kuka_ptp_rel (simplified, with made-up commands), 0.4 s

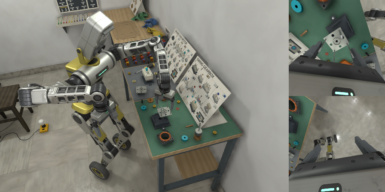R joints -20 127 35 106 -54 89 -147, 380 -309 293, 0 0 -100, 0 -100 0, 110. L joints 109 20 -113 83 -70 77 -35, 495 85 137, 0 0 -100, -100 2 0, 92. Torso joints 390. Base. Camera 890 -757 1055, -40 62 -67, 86 50 -5

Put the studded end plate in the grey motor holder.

L: PTP_REL {A1 -0.28, A2 0.45, A3 -0.41, A4 2.74, A5 -0.89, A6 -1.42, A7 2.92}
L: GRIP(82.0)
